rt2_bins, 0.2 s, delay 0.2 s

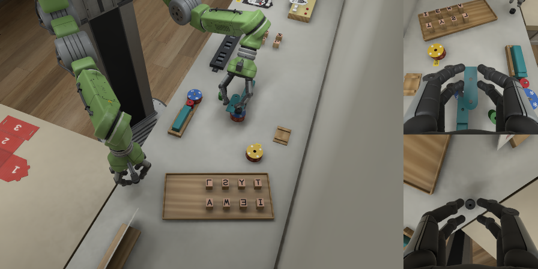R 516 -302 52, 0 0 -100, -23 -97 0, 22, tips 18 -19 146, 18 19 146, -18 19 146, -18 -19 146. L 551 91 101, 27 -59 -76, -91 -41 0, 22, tips 18 19 146, 18 -18 146, -18 -20 147, -18 21 147. Base. Camera 961 -431 874, -41 38 -83, 68 73 0

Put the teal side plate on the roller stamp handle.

0 128 128 128 128 128 128 210 128 128 128 128 128 128 128 128 128 128 128 128 95 114 123 128 128 127 211 128 128 128 128 128 128 128 128 128 128 128 128 128 128 128
